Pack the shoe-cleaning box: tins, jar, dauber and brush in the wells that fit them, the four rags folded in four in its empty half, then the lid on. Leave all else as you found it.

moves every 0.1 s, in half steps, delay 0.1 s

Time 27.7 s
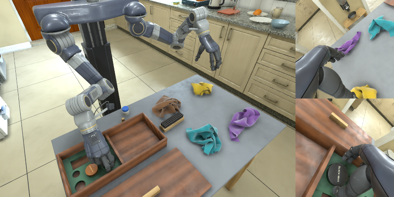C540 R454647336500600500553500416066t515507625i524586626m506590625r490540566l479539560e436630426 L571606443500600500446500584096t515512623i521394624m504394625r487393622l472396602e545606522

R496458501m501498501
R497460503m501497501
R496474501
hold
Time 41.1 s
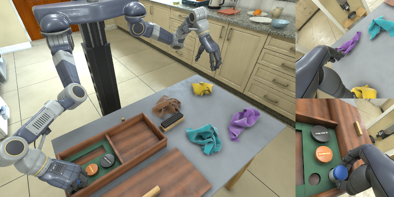C540 R433648313500600500600500499028t514523625i523567626m507565624r490543556l478542551e415607383 L571606443500600500446500584096t515512623i521394624m504394625r487393622l472396602e545606522

R496500501500486500500
R496504501
R496506501
R496506501
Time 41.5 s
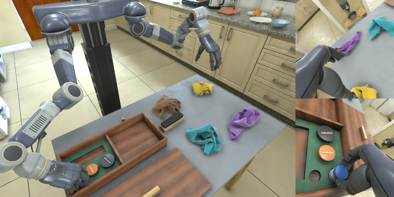C540 R433648313500600500600500507027t514524625i523568626m507565625r490543556l478542551e414605382 L571606443500600500446500584096t515512623i521394624m504394625r487393622l472396602e545606522

R496504501
hold
hold
R496500501t502510498i499492498m500496499
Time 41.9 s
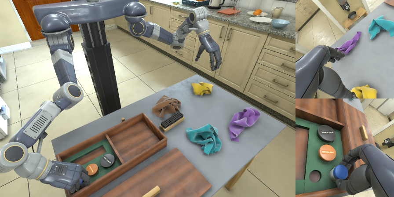C540 R433649313500600500600500507027t514525625i524568626m507566625r490543556l478542551e414605382 L571606443500600500446500584096t515512623i521394624m504394625r487393622l472396602e545606522

R496496501t501503499i500497499m500499499
Rt500499500i500501500m500501500
Rt499498500i500502500m500502500
Rt499496500i499503500m500503500
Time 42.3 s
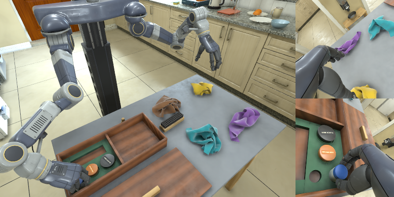C540 R433649313500600500600500507030t515524625i524570626m507567625r490543556l478542551e414606382 L571606443500600500446500584096t515512623i521394624m504394625r487393622l472396602e545606522

Rt499495500i499503500m500504500
Rt499494500i500503499m500505500r500498504l500498504
R498496501t499493500i500501499m500506500r500499503l500499503
R498492501r500498507l501498505
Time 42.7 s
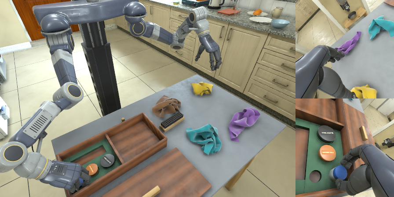C540 R433648314500600500600500507034t515523624i523574625m507571625r490541559l478541554e414605382 L571606443500600500446500584096t515512623i521394624m504394625r487393622l472396602e545606522

R498488501t499493500m499505501l501500503
R498486501t499494500m499504501r500500504l500500503
R496480501t499495500m499501500r500500502l500500502
R497468503m500498500r500500502
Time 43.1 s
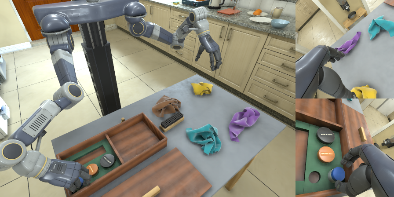C540 R433646314500600500600500507040t516519624i523574625m506576625r490541564l478540557e415605382 L571606443500600500446500584096t515512623i521394624m504394625r487393622l472396602e545606522

R497460505l500500501
R500458506t500502500l500500501
R501464504t500504500
R501482502
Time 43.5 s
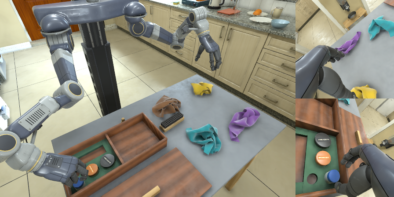C540 R433638314500600500600500507042t515517624i523574625m506574625r490540566l478540559e416603382 L571606443500600500446500584096t515512623i521394624m504394625r487393622l472396602e545606522

Rl501499501
hold
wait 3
R499500504
hold
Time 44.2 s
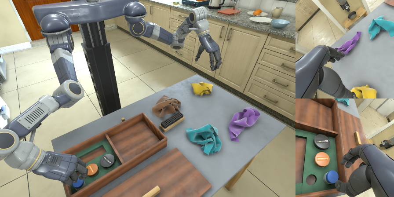C540 R433637314500600500600500507039t515520624i523574625m506574625r490540566l479539560e416602381 L571606443500600500446500584096t515512623i521394624m504394625r487393622l472396602e545606522

R499498503
hold
hold
R510492537e530520521
R521488569e553540543
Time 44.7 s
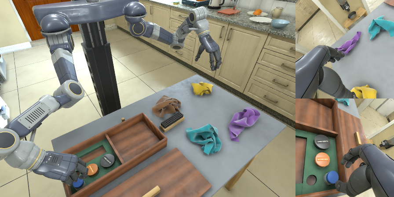C540 R433637314500600500600500507039t515520624i523574625m506574625r490540566l479539560e416602381 L571606443500600500446500584096t515512623i521394624m504394625r487393622l472396602e545606522

R521490569500496500500
R516492554500494500500
R514494542500494500500e558486527
R513496540500494500500e594440529
